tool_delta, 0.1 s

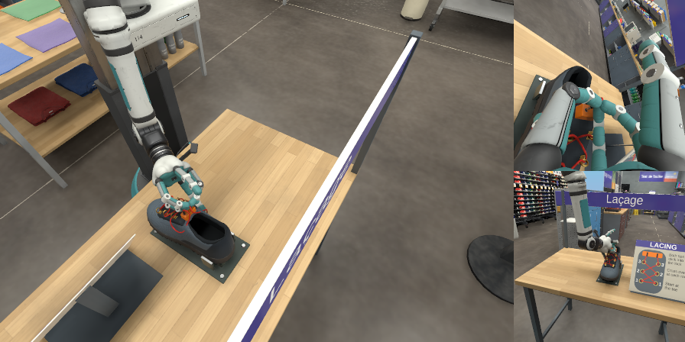R -173 646 375, 52 28 -81, -85 4 -53, 1, tips 0 -8 134, 90 -30 145, 6 6 134, -6 7 134, -100 -33 140. Base. Camera 849, 0 80 61, 100 0 0

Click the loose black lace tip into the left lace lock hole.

R498501500500500500499t500507494i500500500m495495494r506494494l500500500 B500500500
